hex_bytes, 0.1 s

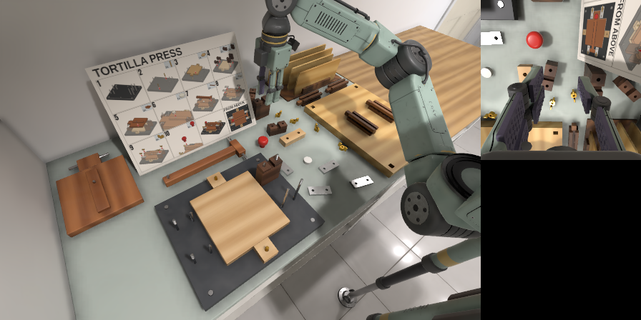R 90 405 587, 0 100 -1, -56 1 83, 42. Base. Camera 1444, 2 78 63, 100 -3 0

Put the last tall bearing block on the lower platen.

7718C5858800800800A59800800800
